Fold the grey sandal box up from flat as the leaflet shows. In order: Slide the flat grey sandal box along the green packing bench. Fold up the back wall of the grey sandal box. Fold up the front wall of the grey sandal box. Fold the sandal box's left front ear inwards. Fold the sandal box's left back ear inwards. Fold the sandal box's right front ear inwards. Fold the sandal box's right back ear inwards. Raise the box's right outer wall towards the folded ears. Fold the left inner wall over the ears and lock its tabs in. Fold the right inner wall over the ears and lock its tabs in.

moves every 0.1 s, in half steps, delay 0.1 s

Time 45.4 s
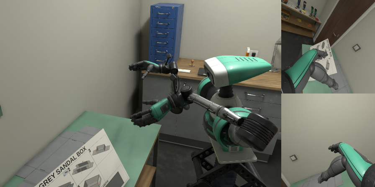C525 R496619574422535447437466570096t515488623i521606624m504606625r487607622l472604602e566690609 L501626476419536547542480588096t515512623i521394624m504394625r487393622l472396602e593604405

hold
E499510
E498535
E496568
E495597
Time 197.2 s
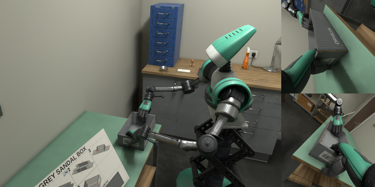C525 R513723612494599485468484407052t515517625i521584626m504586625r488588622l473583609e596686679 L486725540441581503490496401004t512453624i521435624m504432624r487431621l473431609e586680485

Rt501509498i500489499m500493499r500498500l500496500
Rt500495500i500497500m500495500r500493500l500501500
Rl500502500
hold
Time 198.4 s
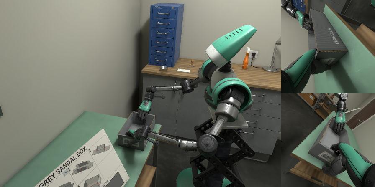C525 R512724612491600498468495405044t515522624i521580625m504581626r488581622l473576609e594685678 L486725541441581503490496401004t512453624i521435624m504432624r488431621l472431609e586680485

R494506502512502501500t500503500i500499500m500500499 Ll501503500
R496504502506502502500t500503500i500499500m500499500
Rt500503500i500499500m500500501
R498504502502500502500t500503500
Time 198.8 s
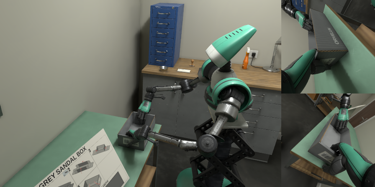C525 R511724613489599503467500406042t515525624i521582625m504582625r488582622l473578609e593684678 L486725541441581503490496401004t512453624i521435624m504432624r488431621l473431609e586680485

R498504500502500504500t500503500i500499500
Rt500503500i500499500 L502516498500500500500
R498502500502502502500t500503500
R498502502504502502500
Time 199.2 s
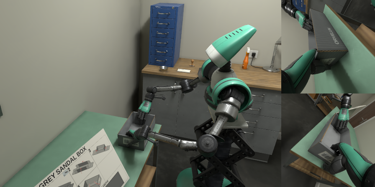C525 R511724613487599505467500406038t516529624i521582625m504583626r488582622l473578609e593685678 L486725541441581503490496401004t512453624i521435624m504432624r488431621l473431609e586680485

R498502502504500502500t499503500
R496502500502500502500i500499500
R496504500502500504500t500502500i500499500
Rt500502500
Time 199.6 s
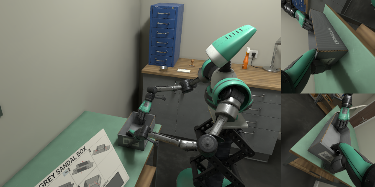C525 R511724613485599507467501406036t515531624i521582625m504583626r488582622l473578609e593685678 L486725541441581502490496401004t512453624i521435624m504432624r488431621l473431609e586680485

R498502500502500502500t500502500
R498502500502500502500
R498502502500500504500t500502500 Lt509465482
R498502504494500504500t500502500
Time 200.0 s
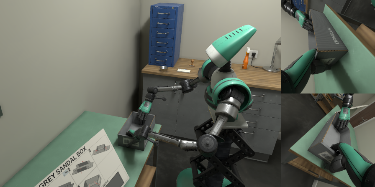C525 R511724613483598507467501406034t515534624i521582625m504583626r488582622l473578609e594685679 L486725541441581502490496401004t512453624i521435624m504432624r488431621l473431609e586680485

R498500504492498505500t500502500
R498500502492498505500t500502500i499500500
R498500502490498507500t500502500
R498500502490498507500t500502500
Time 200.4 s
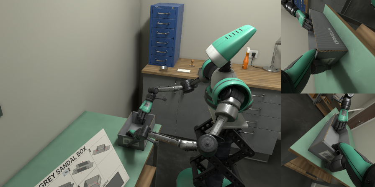C525 R511724613479598501469494405032t515536624i521583625m504583626r488582622l473578609e597686680 L486725541441581502490496401004t512453624i521435624m504432624r488431621l473431609e586680485

R498500502490498505500t500503500
R498500504490498505500
R498500504492498505500t500503500m500499499
R498500502492498507500
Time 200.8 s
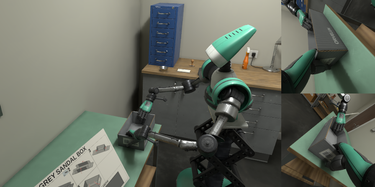C525 R511724613475597494471487405029t515539624i521583625m504583626r488582622l473579609e599686681 L486725541441581503490496401004t512452624i521435624m504432624r488431621l473431609e586680485

R498500502490498507500t500502500l499500500
R498500504490498505500t500503500
R498500502494500502500
Rt500503499i500496500m500498500l500499500
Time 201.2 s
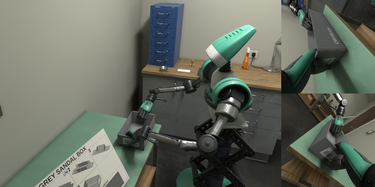C525 R510724613472595489472481406026t516542625i521583625m504583625r488582622l472580609e601687682 L486725541441581503490496401004t512452624i521435624m504432624r488431621l473432609e586680485

Rt501515493i500489499m500494499r500498500
Rt503527486i500482498m500490499r500496499l500498500
Rt504531482i500480497m500489498r500494499l500497500
R500500502i500480497m500489498l500496500
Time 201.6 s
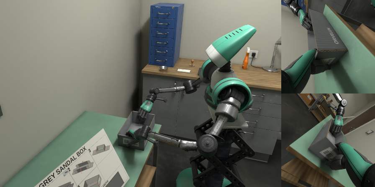C525 R510724613472595489472481406021t516544623i521580625m504581625r488581621l472580609e601687682 L486725541441581503490496401004t512452624i521435624m504432624r488431621l473432609e586680485

R500500502500500502500t504530483m500489498
Rr500495500l500496500
Rr500495500
hold
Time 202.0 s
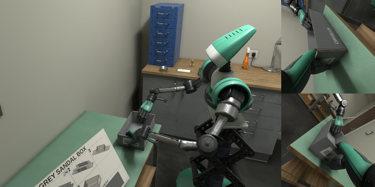C525 R510724614471595489473480406019t516545623i521579625m504579625r488579622l472578609e602687682 L486725541441581503490496401004t512452624i521435624m504432624r488431621l473432609e586680485

R498500502498500502500
hold
R498500502500502502500r500495499 Lt508466482i499515495m501507497r500505499l501502500
R498500502500502502500
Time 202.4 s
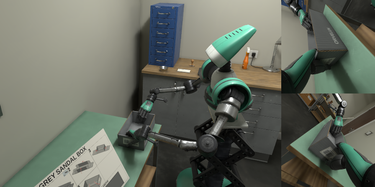C525 R510724614470595488473480406018t516545623i521578625m504579625r488579622l472578609e602687682 L486725541441581503490496401004t512452624i521435624m504432624r488431621l473432609e586680485

R500500504i499482497m500491498l500496500
hold
R498500504500500502500
hold
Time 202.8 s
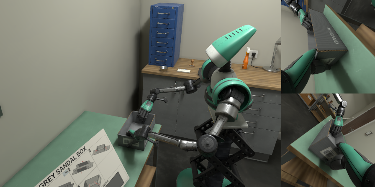C525 R510724614469594488474480406017t516545623i521577625m504578625r488578621l472578609e602687683 L486725541441581503490496401004t512452624i521435624m505432624r488431621l473431609e586680485

R498500504498502502500
hold
hold
hold
R498500504500500504500
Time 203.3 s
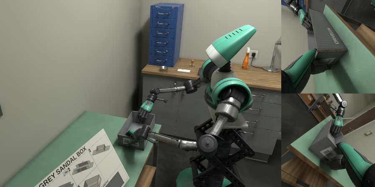C525 R510724614469594488474480406017t516545623i521577625m504578625r488578621l472578609e603687683 L486725541441581503490496401004t512452624i521435624m505432624r488431621l473431609e586680485

hold
hold
R498498504498502504500
hold
hold
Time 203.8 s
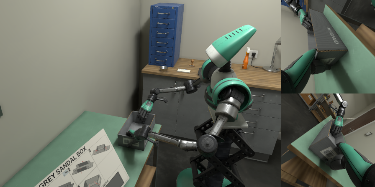C525 R511724614468594488474480406017t516545623i521577625m504578625r488578621l472577609e603687683 L486725541441581503490496401004t512452624i521435624m505432624r488431621l473431609e586680485

Rt502529484
R496498506498500506500
hold
hold
hold
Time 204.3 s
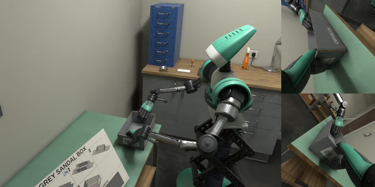C525 R510724614467594488475479405017t516545623i521577625m504578625r488578621l472577609e603687683 L486725541441581503490496401004t512452624i521435624m505432624r488431621l473431609e586680485

R496498504498502506500
hold
R498498504
hold
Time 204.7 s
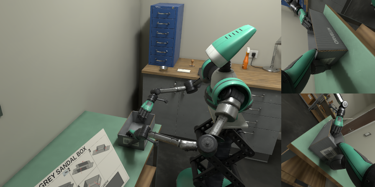C525 R510724614466594489474479406017t516546623i521577625m504578625r488578621l472577609e603687683 L486725541441581503490496401004t512452624i521435624m505432624r488431621l473431609e586680485

R496498504500500502500
R496498502506502496500
R496498500513504487500t502528485m500491498r500495500
R496502500517506481500l501496500
R494502500518506478500
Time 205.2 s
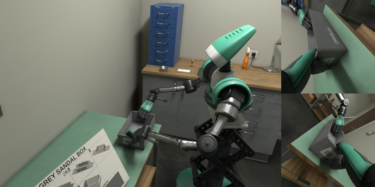C525 R510724614473596495472487405017t516546623i520577625m504578625r487578621l472577609e599686682 L486725541441581503490496401004t512452624i521435624m505432624r488431621l473431609e586680485

R494504498518506477500
R496504500516506479500
Rt502530484i500483496r501495499l499500500
R498502504500500500500
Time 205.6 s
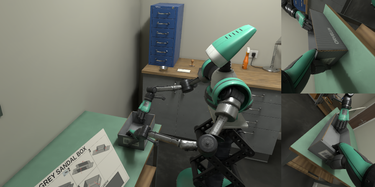C525 R510724614486599506469501405016t516545624i520576625m504577624r488577621l473574609e592684678 L486725541441581502490496401004t512452624i521435624m505432624r488431621l473431609e586680485

R498504504496498506500
R498502504494498506500 Lt508467483m499507498
R496502502494500506500m500493499l500499500
R496502502492500507500
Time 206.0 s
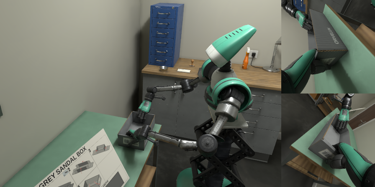C525 R510724615482598502470496405011t516548623i521574624m504575624r488575621l472575609e595685680 L486725541441581502490495401004t512452624i521435624m504432624r488431621l473431609e586680485

R496502502493498509500
R496500502493498509500t502526486r500496500l500498500
R498500500493498509500
R498500498493498509500t502523487i500487498m500494499r500495499l500496500
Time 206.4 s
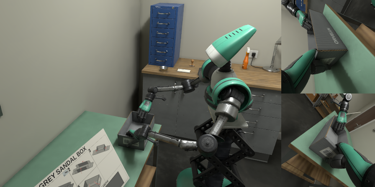C525 R510724615476597497472490404006t516551622i521571624m504573624r488574621l472575609e598686681 L486725541441581502490496401004t512452624i521435624m504432624r488431621l473432609e586680485

R496498500493500509500r500495499l501496500
R496498500491500511500t501524487
R496498502491498511500t501525486i499489497m500496499l501498500
R496498502489498511500i499490498m500497499
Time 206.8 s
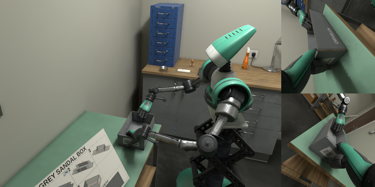C525 R509725615471595492474485405006t516549623i521569624m504571624r488572621l473574609e601687682 L486725541441581502490496401004t512452624i521435624m504432624r488431621l473432609e586680485

hold
hold
hold
R500500502497498508500
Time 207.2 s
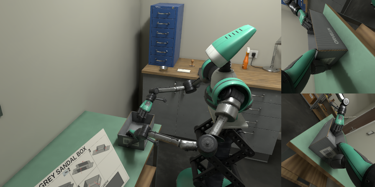C525 R509725615470595491474483405006t517549623i520569624m504571624r488572621l473574609e601687682 L486725541441581502491495401004t512452624i521435624m504432624r488431621l473432609e586680485

R500506502499498508500
R502508502501498508500
R502510502503500508500
R500512500507502509500
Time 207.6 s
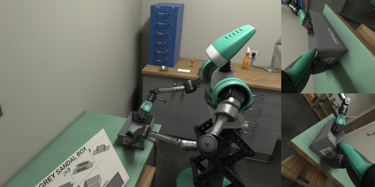C525 R509725615468595494474485404005t517550623i520569624m504571624r488572621l473574609e601687682 L486725541441581502491495401004t512453624i521435624m504432624r488431621l473432609e586680485

R500514498513502509500t499525486i500490497r500496499e504496506
R500514498515504507500
R498514498516506505500t500524488i500488497m500495499l501497500
R498514496516506505500
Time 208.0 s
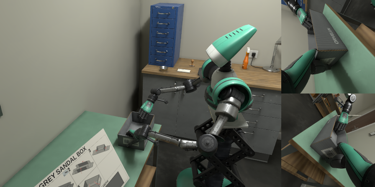C525 R509726616464593504472493404004t516552622i521570624m504572624r488572621l472574609e601686683 L486725541441581501491495401004t512453624i521435624m504433624r488431621l473432609e586680485

R498514496518506505500
R496516496518508503500
R496518496518508505500
R496518498513504509500
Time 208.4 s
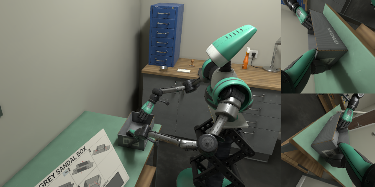C525 R510725615462591516468503405004t515551623i521570624m504571624r488572621l473573609e600686681 L486725541441581501491495401004t512453624i521435624m504433624r488431621l473432609e586680485

R496518500507500513500
R496518502505500514500
R496518502503498516500
R496520502503498518500i500489497m500495498l499499500
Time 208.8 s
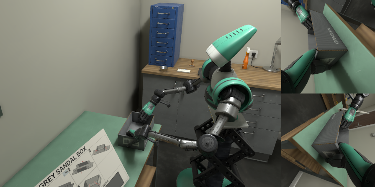C525 R509725615454586519468504406004t515551623i521569624m504571624r488571621l473572609e602687682 L486725541441581501491495401004t512453624i521435624m504433624r488431621l473432609e586680485

R496520504503498518500t502526486m500494498r500496499l499500500
Rt504531482i499488497m500496499r500497500
R498522504503496510500i499489497l500501500 Lt508467483m501507498r500505499l499502500
hold
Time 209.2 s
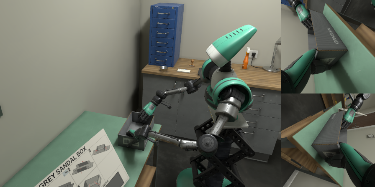C525 R509725615449584520467502406004t517550624i521568624m504570624r488571621l472572609e603688682 L486725541441581501491495401004t512453624i521435624m504433624r488431621l473432609e586680485

Rr500496499
Rt502528484i499490498m500497499
Rt501521490i499495499m500499500r500497500
R498526504t500515493i499497500m500501500r500498500
R498528504t499512495i499499500m500501500r500499500
R498530504t499509496i500501500m500502500
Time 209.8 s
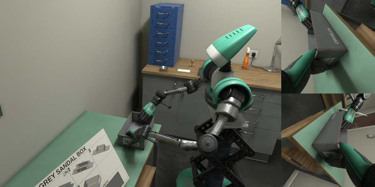C525 R509725615449583520468502405006t517549624i521569624m504571624r488571622l473572609e604688682 L486725541441581501491495401004t512453624i521435624m505433624r487432621l473432609e586680485

R500532504t499508497i500501500
R500534504t499506497i500502500
R500534504t499506498m500501501 Lt507467483m500506498r501506498l501502499
R500536504t499505498i500502501
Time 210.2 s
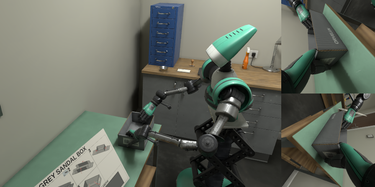C525 R509725615448583519468502405009t516547624i521571624m504573624r488570621l473572609e604688682 L486725541441581501491495401004t512453624i521435624m505433624r487432621l473432609e586680485

Rm500501500
Ri500501500
Rt500505498m500501500
hold
hold
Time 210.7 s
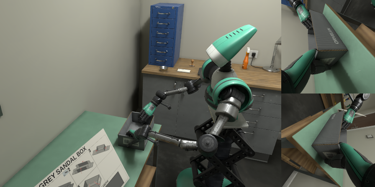C525 R509726614448583518468501405012t516546624i521572625m504574625r488570621l473572609e604688682 L486725541441581501491495401004t512453624i521435624m504433624r488432621l473432609e586680485

R502518504t500506498 L502512500t506475489i499511497m500505499r500503499
R504506504t499498500i500501500r500501500l500501500 L502508500t502491497i500504499m500502499r500501500l500501500
R502500500t499484501r500503500l500503500 L502504500t500501500i500499500m500499500r500499500l500499500
R502496498t500479500i500502500r500505500l500504500 L504500500i500498500m500498500l500498500
R502494496t500477500i500501501 L504496502t500501500i500498500m500498500r500498500l500497500
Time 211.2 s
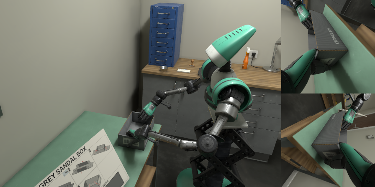C525 R509725614447583519468502405020t515538625i521573625m504574625r488572621l473574609e604688683 L486725541441581502490495401007t512456625i521434624m504432624r488431621l473432609e586680485

R500486496t500491499i500495500m500494500r500496500l500496500 L502486504t500498500i500501500m500501500r500501500l500499500
R500458494t499492499i500500501m500500501r499500500l500501500 L502456504t500500499i500498500m500498500r500497500l500498500
R500430496t500496500i500501500m500501500r500501500 L502428504t501501499r500498500
R502420498498500498500t500493500i500506500m500506500r500506500l500506500 L502418500502500496500t501514499i500491501m500491501r500493500l500493500
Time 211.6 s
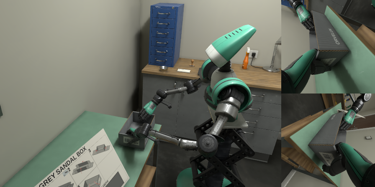C525 R509718613445581519469502405035t515522624i521572626m504572626r487573621l473575609e602686683 L487719542441581502490496401010t512456625i521432624m504430624r488429621l473429609e586678483

R504428502493500492500t500498501i500502500m500502500r500502500l500502500 L502426498503500490500t502513498i500495501m500496501r500497500l499497500
R504448506487502485500t500496500i500504500m500504500r500504500l500504500 L503446492506502479500t502518499i500491501m500492501r500492500l499493500
R503464508480502477500t500498500i500502500m500502500r500502500l500502500 L503466490510502471500t502511500i500493500m500494500
R503476510476502474500t500496500i500504500m500504500r500504500l500504500 L503476488511502465500t501512501i500489500m500489500r500490500l500492501
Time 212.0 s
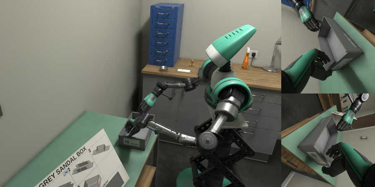C525 R510705614452586514468498405045t515517624i521577626m504577625r487577621l473580609e599683685 L488705541450586506489500401035t514473623i521423625m504422625r488422621l472422609e581673483

R503478512474502474500t500498500i500502500m500502500r500502500l500501500 L505478486511504463500t500508501i500491500m500491500r500492500l500493501
R505480512474504474500t500496500i500504500m500504500r500504500l500504500 L507480485513504463500t500511500i500488500m500488500r500489500l500490499
R505480512474502472500t500498500i500502500m500502500r500502500l500502500 L505482484513502463500i500493500m500493500r500493500l501496500
R505482512474502472500t500496500i500503500m500504500r500504500l500503500 L505482484511502463500t501507500i500495500m500495500r500495500l501497500
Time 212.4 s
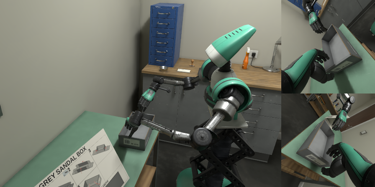C525 R511701615469595498465486408052t515513624i521581626m504581625r487581621l473583609e598681686 L490701538474595515488513402060t515485624i521410625m504409625r488410621l472411609e574670488

R505482514474504474500t500498500m500502500r500502500 L505482482511500465500t500506500i500497500m500497500r500497500l500498499
R514484523476506480500t500496500i500504500m500504500r500504500l500502500 L508482477512498471500i500499500m500499500r500499500
R527484534479510488500t500498500i500502500m500502500r500502500l500502500 L512482471512494479500t500506500i500498500m500499500r500498500l499496499
R540484547484516497500t500494500i500505500m500505500r500505500l500505500 L517482459515486487500i500501500m500501500r500500501l499496499
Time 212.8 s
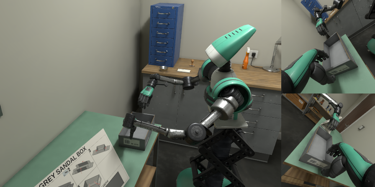C525 R514697619485597480459476412059t515510624i521584626m504584625r487585621l473586609e601681688 L492697534497597524493524403070t515492624i521407625m504406625r487407621l473411609e570667490

R549484556486520503500t500497500i500502500m500502500r500502500l500503500 L522484448516480495500t500506500i500498500m500498500r500498500l499495498
R555484560487522507500t500493500i500506500m500506500r500506500l500505499 L524484444516478499500i499500500m500499500r500501500
R553484556487520507500i500505500 L522484448514478499500i500501500m500501500
R533490536492512505500l500503499 L513490467508486499500i500503500m500503500r500502500l500500501
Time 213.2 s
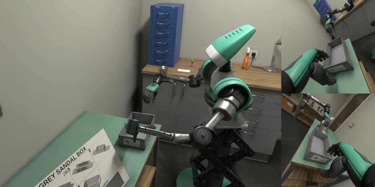C525 R524693631479594472447465423070t515504625i521589626m504589625r487590622l472592608e621678699 L496693524497594535507535407077t515498624i521406625m504405625r487406622l472406607e579669482

R511498513
Ll500501500
L498504500500500500500
hold
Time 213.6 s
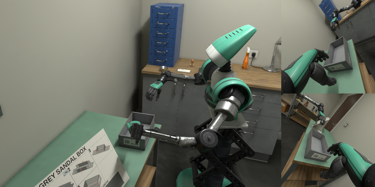C525 R526693634476593471445463426075t515501625i521592626m504591625r487592621l473594608e624677700 L497692521495593537511537408075t515498624i521408625m504408625r487407622l473409608e580669481

Ll499497499
hold
hold
R500500502 L500500502
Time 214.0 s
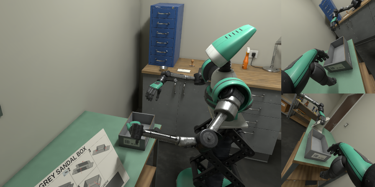C525 R526693634477593471445463425075t515501625i521592626m504592625r487592621l473594608e624677700 L497693521495593537511537408075t515498624i521408625m504408625r487407622l473408608e581669480

hold
L502500500
R502498500 L502500500
hold
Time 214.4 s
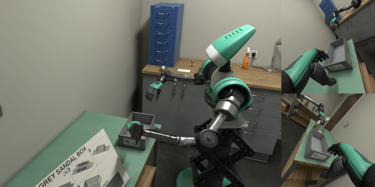C525 R526693634477593471445463425075t515501625i521592626m504592625r487592621l473594608e624677700 L498693521495593537511537408075t515498624i521408625m504408625r487407622l473408608e581669480

hold
hold
hold
hold
